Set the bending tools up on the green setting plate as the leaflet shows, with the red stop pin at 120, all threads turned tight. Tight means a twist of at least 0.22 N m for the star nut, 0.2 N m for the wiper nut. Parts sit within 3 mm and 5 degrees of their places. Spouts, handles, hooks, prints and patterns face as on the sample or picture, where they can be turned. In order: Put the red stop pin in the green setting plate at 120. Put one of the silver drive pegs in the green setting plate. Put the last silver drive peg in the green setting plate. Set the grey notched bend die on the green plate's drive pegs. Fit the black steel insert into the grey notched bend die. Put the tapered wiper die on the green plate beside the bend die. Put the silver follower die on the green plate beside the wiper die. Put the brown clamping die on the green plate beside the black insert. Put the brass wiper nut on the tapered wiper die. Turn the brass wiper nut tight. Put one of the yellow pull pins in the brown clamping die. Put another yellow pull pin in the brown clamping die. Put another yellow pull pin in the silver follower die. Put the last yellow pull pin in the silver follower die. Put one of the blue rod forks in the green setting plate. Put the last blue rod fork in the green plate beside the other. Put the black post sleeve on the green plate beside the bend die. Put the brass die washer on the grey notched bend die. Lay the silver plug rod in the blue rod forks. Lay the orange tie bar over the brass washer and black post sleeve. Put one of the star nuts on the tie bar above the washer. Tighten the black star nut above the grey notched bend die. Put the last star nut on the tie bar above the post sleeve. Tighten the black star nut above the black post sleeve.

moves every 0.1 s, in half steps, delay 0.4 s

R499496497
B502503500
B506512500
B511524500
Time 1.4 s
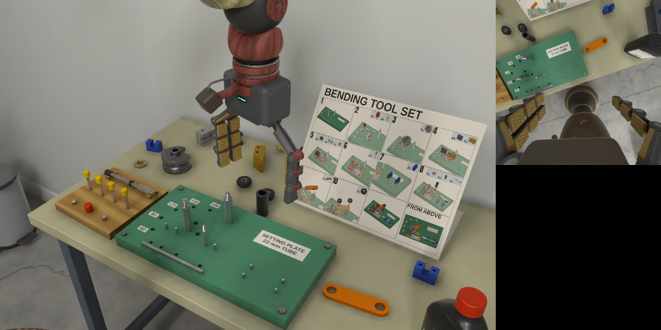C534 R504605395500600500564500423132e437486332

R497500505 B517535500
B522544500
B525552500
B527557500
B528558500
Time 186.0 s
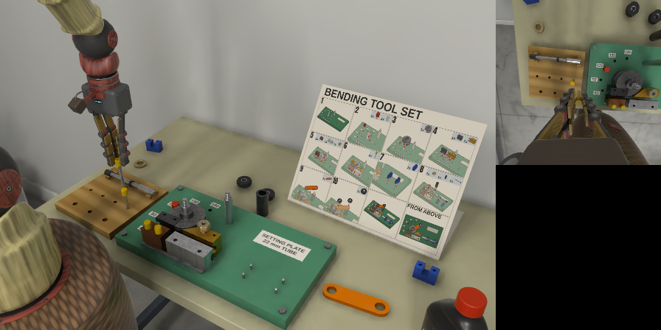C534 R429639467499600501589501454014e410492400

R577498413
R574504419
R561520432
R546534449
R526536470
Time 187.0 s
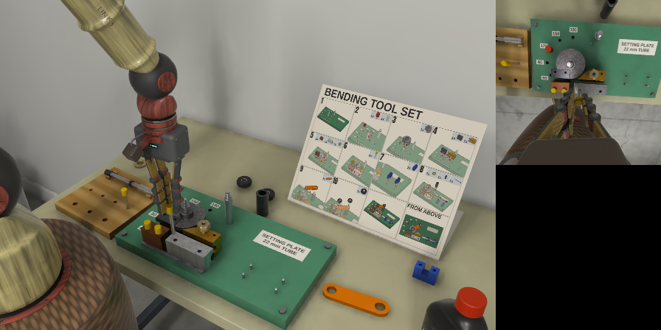C534 R459646433500600500589500454014e416492390

hold
hold
R499500497
R500502496
R500502496
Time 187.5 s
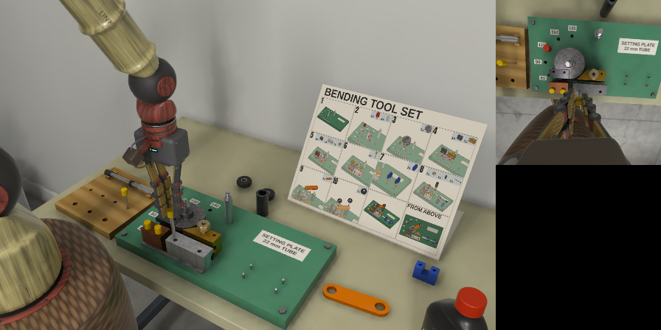C534 R459647433500600500589500454014e417493391

R502502496
R499504497
R499506497
R499506497
R500506496
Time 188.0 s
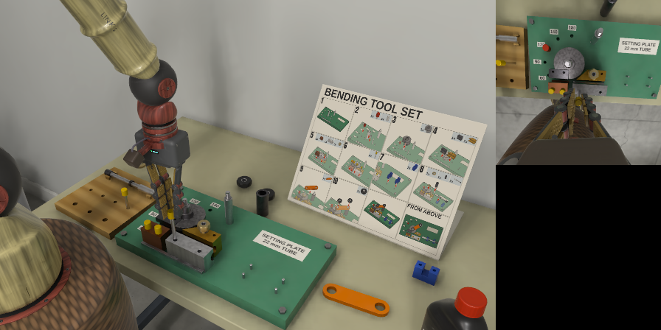C534 R460648433500600500589500454014e418493392

R500508496
R499510497
R498514499
R496520500
R496524500
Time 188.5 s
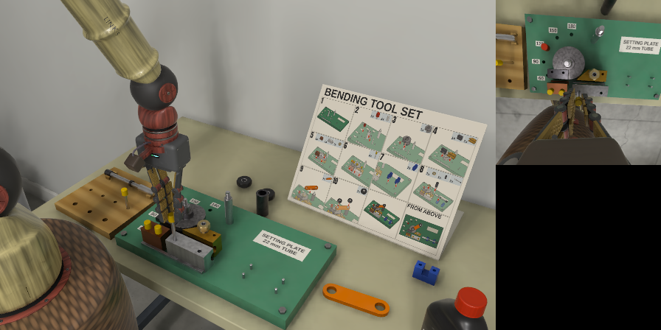C534 R459651433500600500589500454014e419494393

R496526500
R498522499
R499518497
R500512496
R500508496
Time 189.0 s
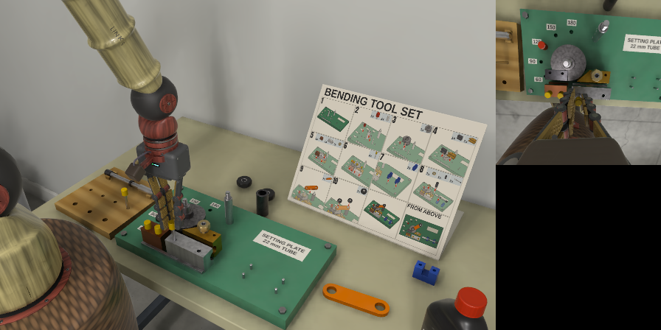C534 R459656433501600499589499455014e422496397

R499506497
R499506497
R499508497
R499510497
R499508497
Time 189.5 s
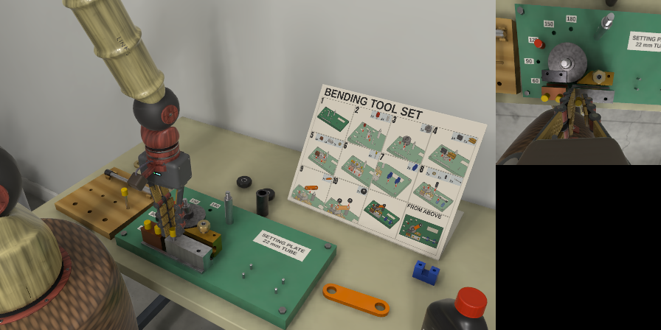C534 R459661433500600500589500454014e425499400

R499506497
hold
hold
R499500497500500500510
hold
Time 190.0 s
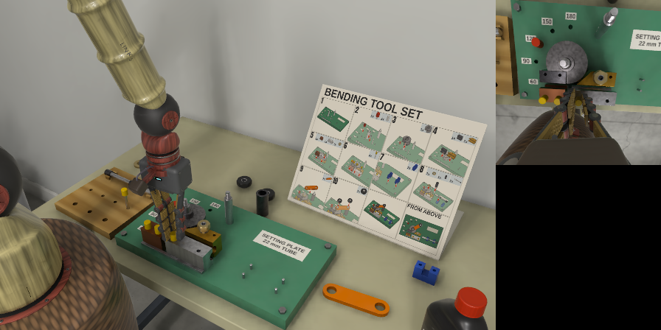C534 R459664433500600500589500454014e427500402

hold
hold
hold
hold
hold
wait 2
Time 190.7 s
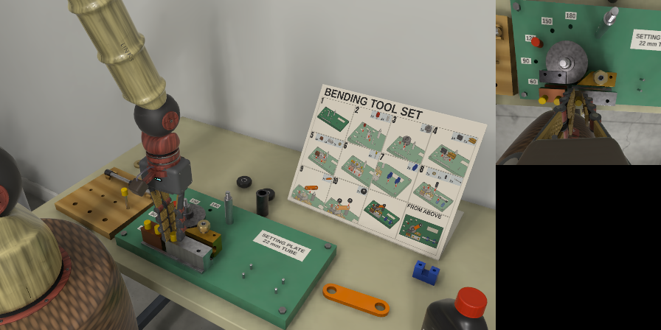C534 R459664433500600499589500454017e427501402

hold
R499486497
R498472499502500501504
R496458503
R488452510
R471462530500498500500
R456480552500496500500
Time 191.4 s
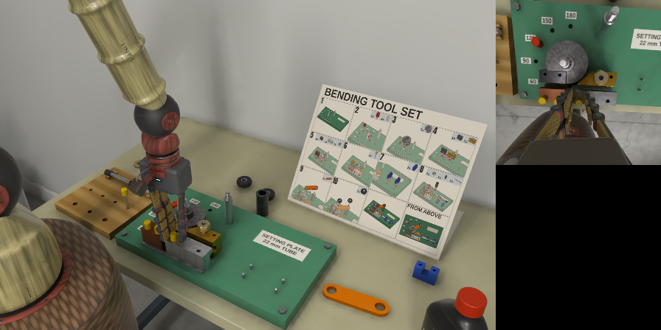C534 R459662433500600500589500454024e426499400

R442492572500494500500
R432496582499494502500
R426500586499494502500
R426500586502494501500
R427500584504494502500
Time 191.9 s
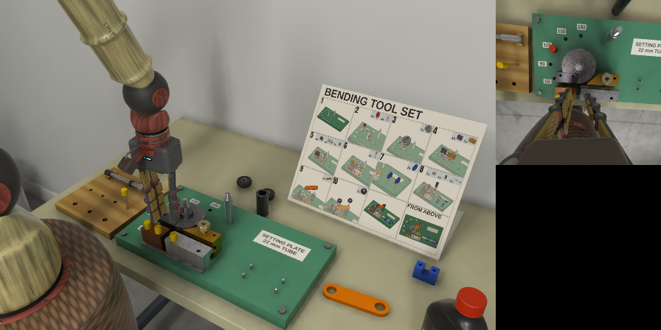C534 R453654440501600500590500456028e420496398

R428500580503494504500
R436504575
R445508564503496504500
R463510542
R481508520502498501500
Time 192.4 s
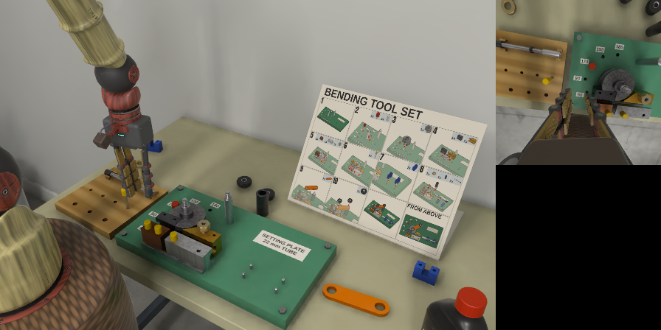C534 R433654465501600499592498461028e413499412

R493504505
hold
hold
hold
R499502497
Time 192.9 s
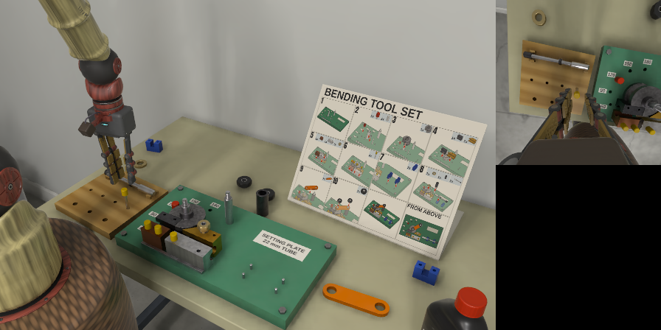C534 R423657477501600499593499464028e411501420

R499506497
R498516499
R498524499
R497528496
R498526495500500500472
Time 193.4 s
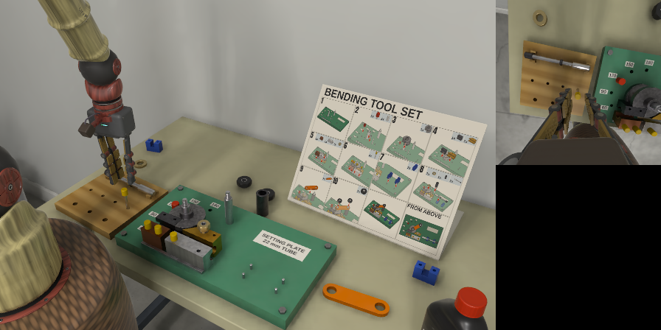C534 R423657478500600500593500464028e411502420

R500518496
R499510497
R499502497502500501500
R499498497
hold
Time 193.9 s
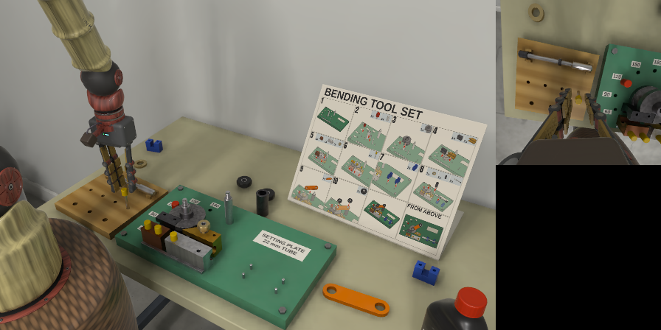C534 R422664478500600499593500464028e412505425

hold
hold
R501492498
R501484498
R499470497
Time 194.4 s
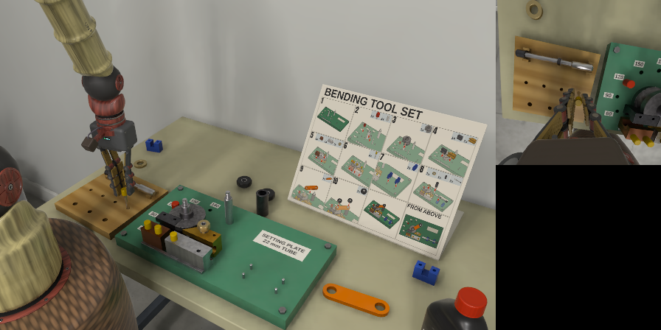C534 R422666478500600500593500464014e412506426

R502456496
R509446487
R520440474
R538436459
R554436442
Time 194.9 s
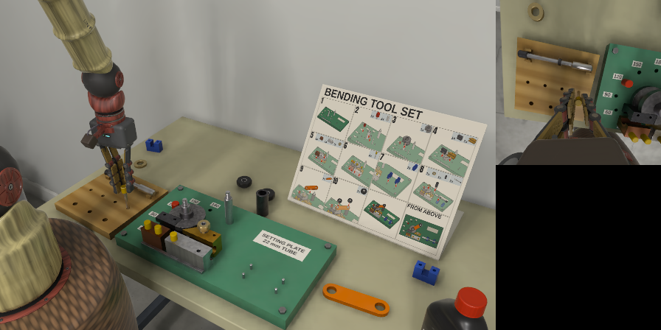C534 R422663478500600500593500464014e412505424

R564442429
R570448423
R573462420
R573476420
R573490420
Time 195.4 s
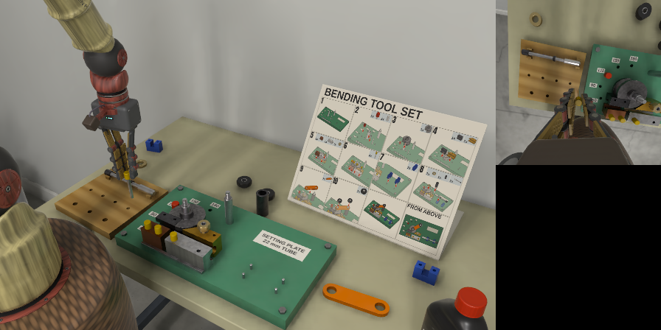C534 R430648470499600501593501464014e412496408

R573496420
R573498420
R573498420
R571502421
R565508428
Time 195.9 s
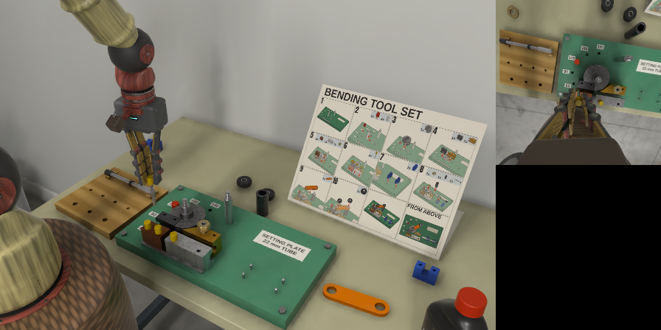C534 R449640450499600501593501464014e413491392

R552522441
R537534458
R521534477
R508524488
R500512496
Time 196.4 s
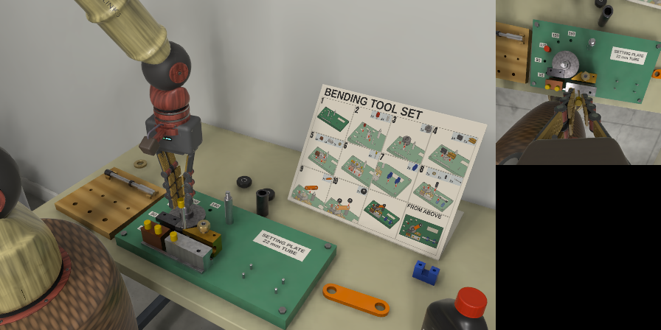C534 R467640430499600501593501464014e416491388

hold
hold
hold
R501500498
R502502496
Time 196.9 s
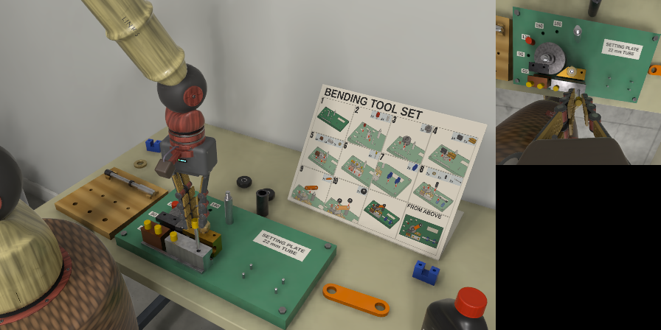C534 R473648424500600500593500464014e423494390

hold
R499500497
R499504497
R499506497
R499506497
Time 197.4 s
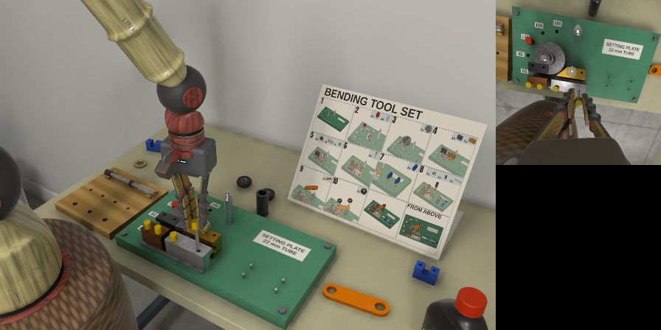C534 R473648424500600500593500464014e423494391

R499506497
R499510497
R499512497
R499514497
R499518497
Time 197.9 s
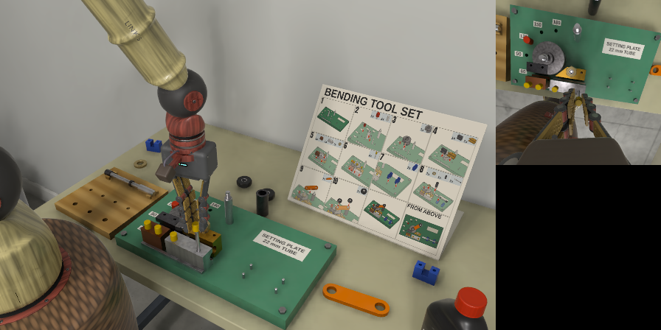C534 R473650424500600500593500464014e424494392

R499524497
R499526497
R499522497
R499516497
R499510497
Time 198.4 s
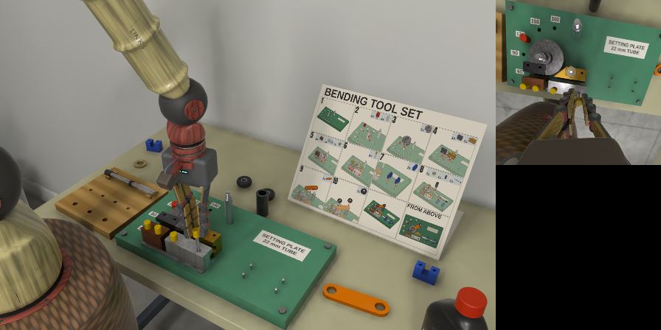C534 R473655424500600500593500464014e429497394

R499508497
R499508497
R499508497
R499508497
R499508497
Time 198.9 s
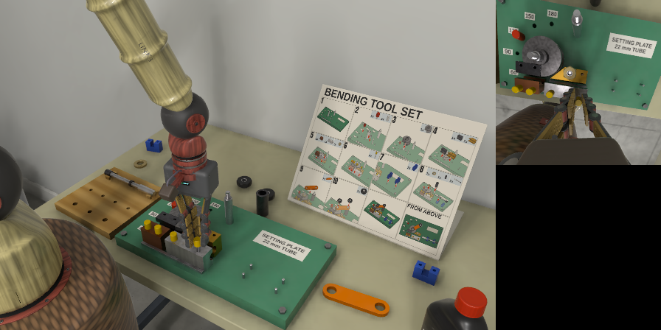C534 R473660424500600500593500464014e432499397

R499508497
R499506497
hold
hold
R499500497500500500510
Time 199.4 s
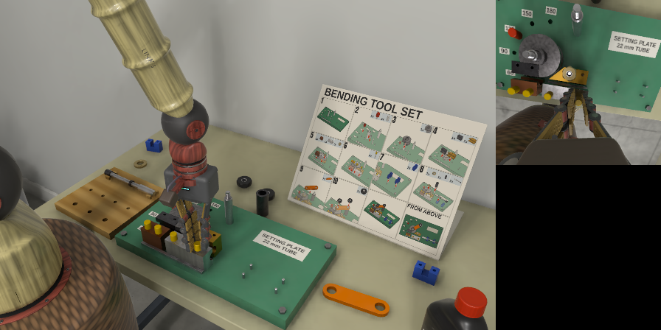C534 R473663424500600500593500464014e434501398

hold
hold
hold
hold
hold
hold
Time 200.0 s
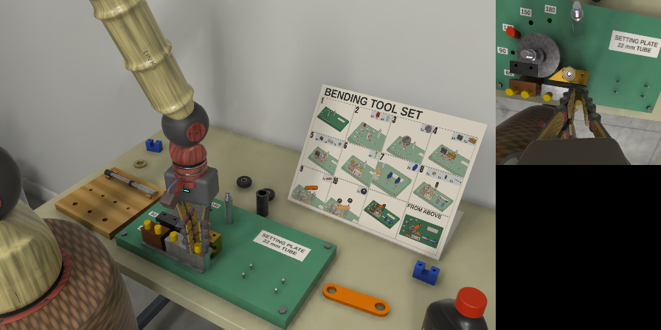C534 R473664424500600500593500464014e435501399

hold
R498488499
R498474499500500500534
R499450502
R496434509
R487432531
R479442555
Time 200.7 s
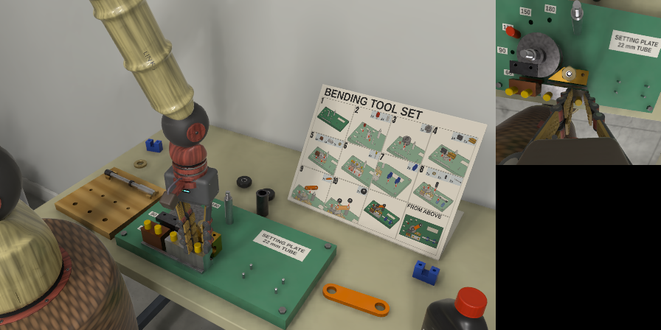C534 R472663424500600500593500464024e434501398

R473462580
R465482597
R462494604502498501500
R461498606
R459500605
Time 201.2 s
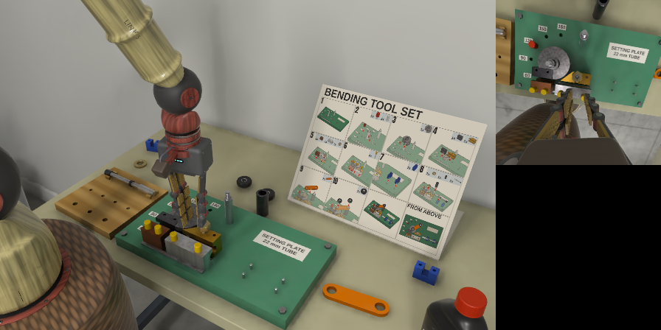C534 R469648433501600500593499464024e423494395

R459502605
R460508603
R462514604502498501500
R461520606
R461522606
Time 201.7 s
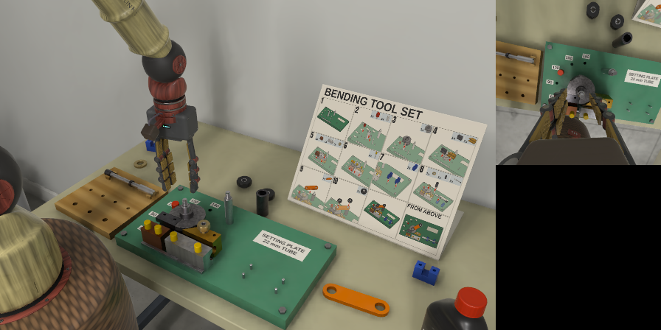C534 R461647458501600499593499464053e422496405

R459524605
R460522603504498502500
R460522603
R462522604
R462524604
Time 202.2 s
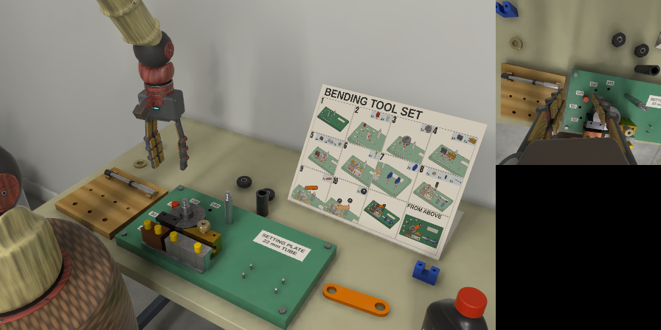C534 R450651486501600499594499465058e423503424

R461524606
R461522606
R462522604
R462522604502498501500
R461524601
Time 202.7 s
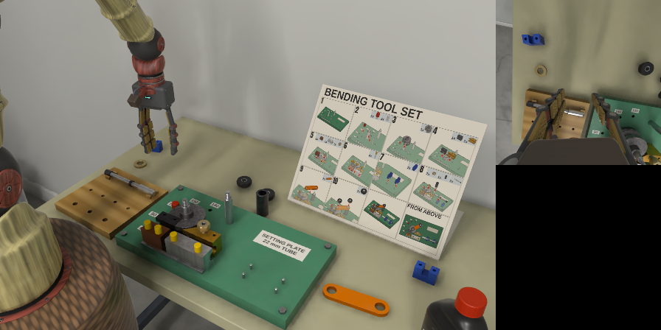C534 R440657514501600499594499466058e420514443

R464524589
R472522573
R483518547
R492516521
R497510505
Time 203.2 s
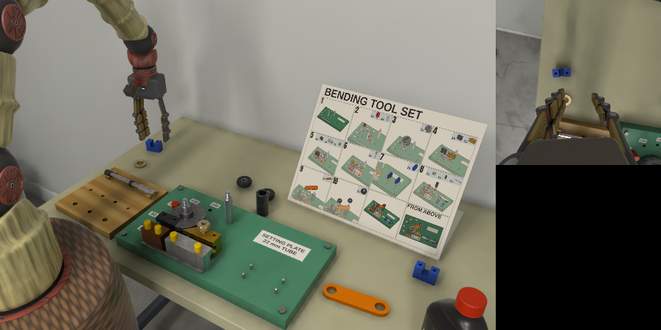C534 R429664545500600499594499466058e415533464

R498506499
hold
hold
hold
hold
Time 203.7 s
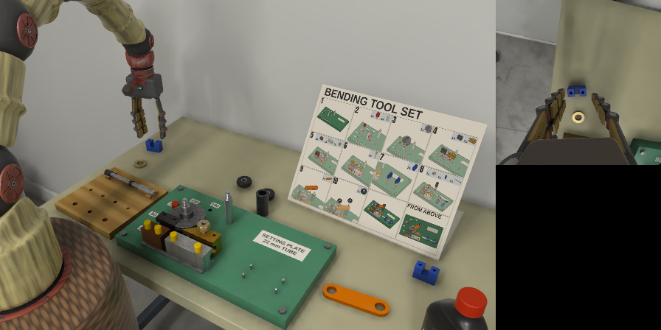C534 R426669554500600499594500466058e414539469

hold
hold
R500494496
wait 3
R501500498
R500506500
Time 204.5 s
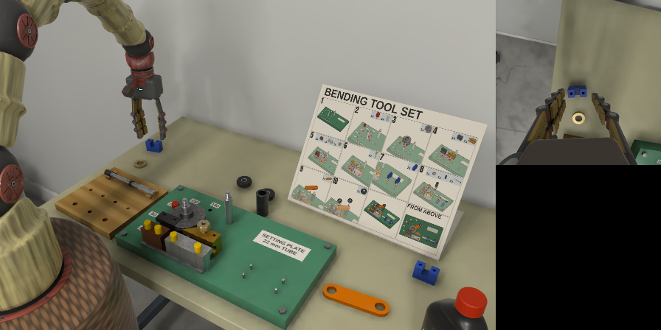C534 R426669554500600500594500466058e414539469

R499516502
R497522501
R498528499
R499526497502500501460
R499518497502500501460
R499508497501500498460
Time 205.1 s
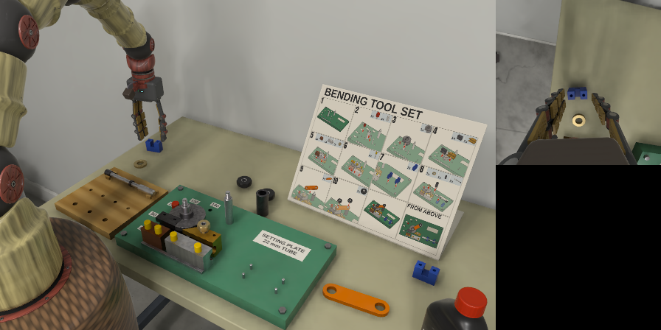C534 R426673555500600500594500466058e414542470

hold
hold
R499496497502500501460
R502496496502500501460
R502496496500500500490
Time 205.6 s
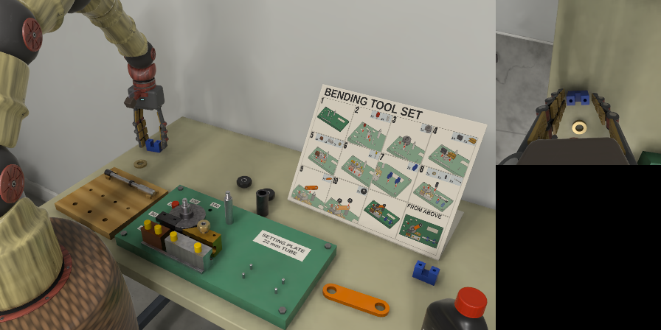C534 R426678555500600500594500466057e414545472

R499496497500500500490
R499496497500500500490
hold
hold
hold
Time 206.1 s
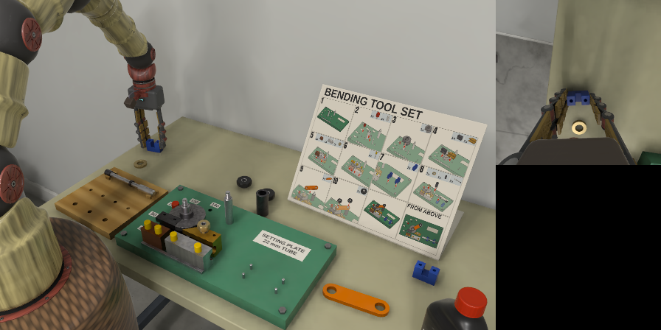C534 R426678555500600500594500466046e414545472

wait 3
R502492496
R504482493500498500500
R506472487500496500500
R515462470500492500500
R526456448500488500500
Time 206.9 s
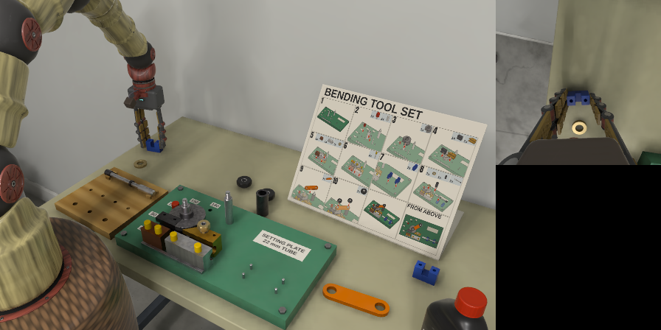C534 R426678555500600500594500466045e414545472

R538454429500482500500
R542456416499478502500
R545456411499476502500
R548456408498474499500
R548458408498474499500
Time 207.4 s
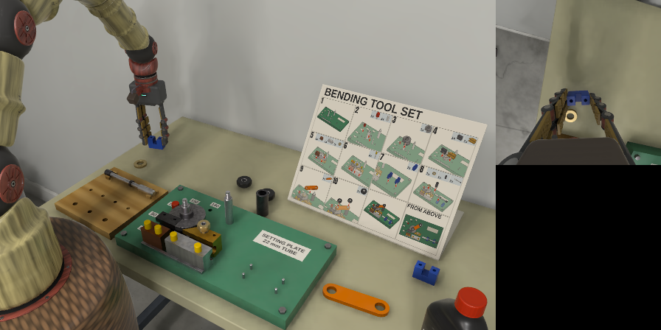C534 R430671547500600501596500473045e416537467

R547458407498474499500
R547458407498476499500
R548456408498476499500
R548456408498474499500
R548458408498474499500
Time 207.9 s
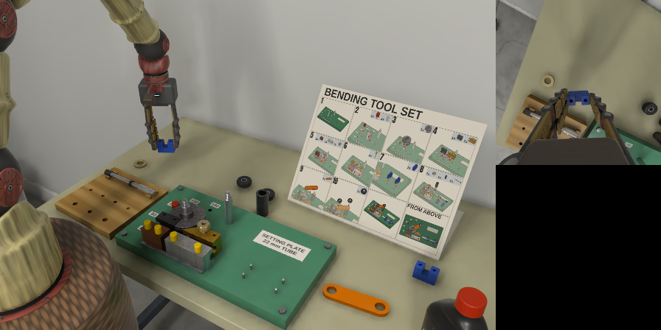C534 R443660521500600501600500499045e422518447

R548458408498474499500
R548458408498474499500
R548462408498476499500
R547470407498476499500
R547480405498474499500
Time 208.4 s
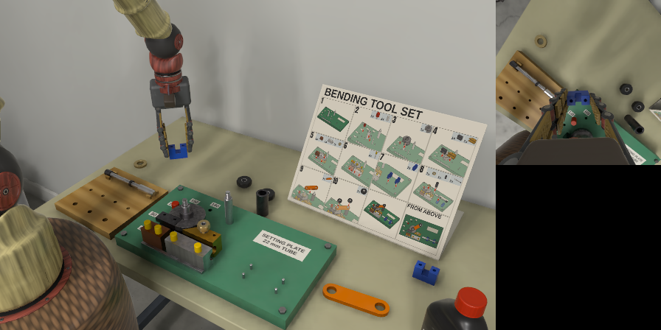C534 R455650499500600501598500519045e425508433

R549488406498474499500
R549494406496474498500
R548496408496474498500
R548494408498476499500
R548494408498476499500
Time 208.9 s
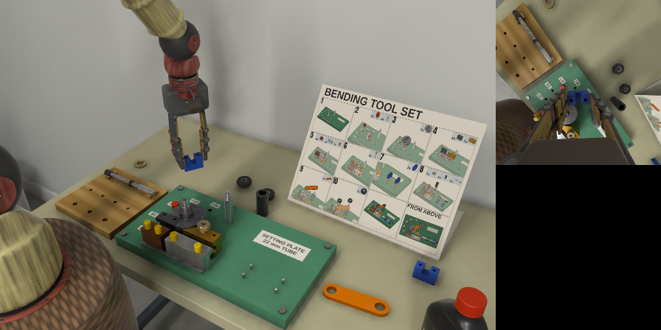C534 R467644475500600501591500542045e427499415

R549498406498474499500
R549504406498474499500
R549518406498474499500
R549532406498476499500
R548544408498476499500
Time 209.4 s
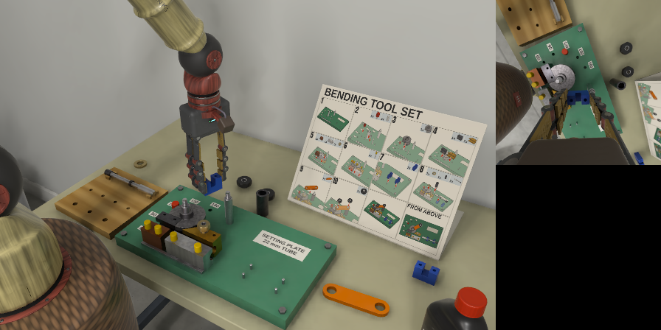C534 R481643449500600501577500563045e430496402

R547550411499476497500
R538552425499480497500
R530552441498484499500
R518548464498490499500
R509542482
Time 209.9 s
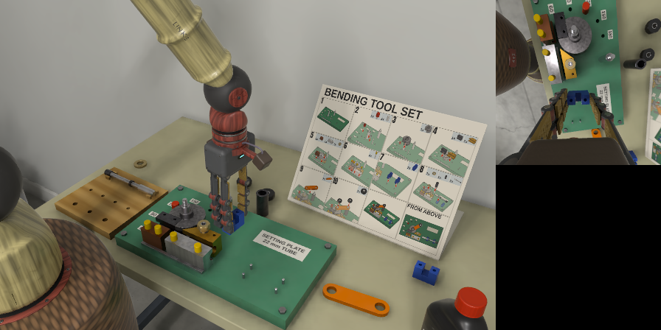C534 R493653425499600501561500579045e439499396

R503528495
R498514499
R500502500
hold
hold
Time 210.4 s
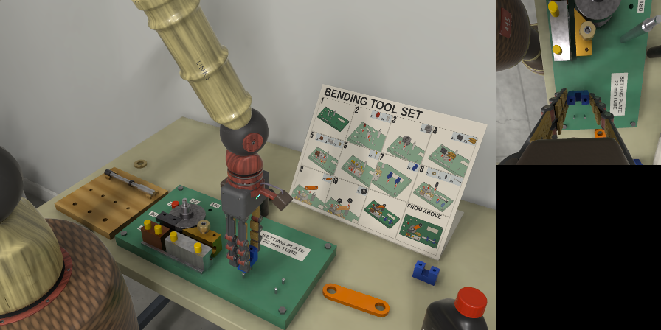C534 R498665416499600500555500584045e448505396

R498496499
hold
R497498501
R497498501
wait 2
R496498498
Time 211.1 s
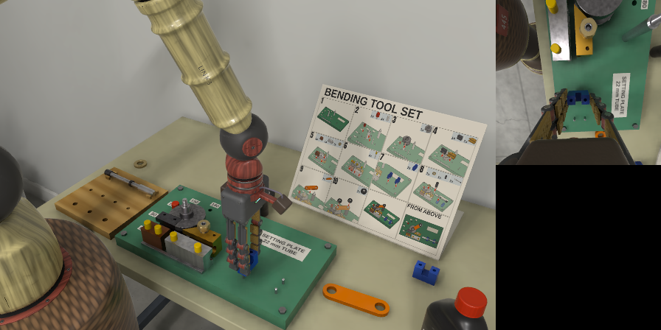C534 R498666416500600500555500584045e450507397

R496498500499500497500
R496500500
hold
R498502499
R498504499
R499506497
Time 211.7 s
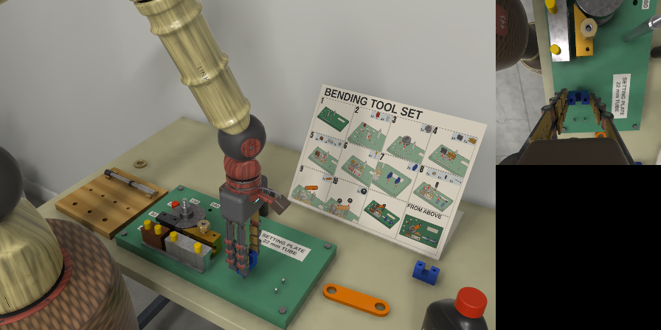C534 R497667417501600500555500584045e450507397

R498508499
R498508499
R498506499
R498506499
R498504499
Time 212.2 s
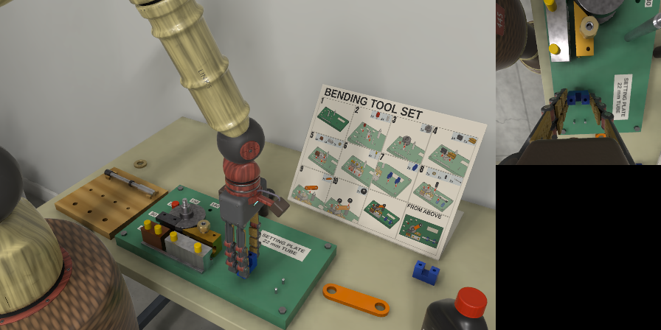C534 R497669417501600500555500584045e451508398

hold
hold
R498502499501500498510
R498502499501500498509
hold
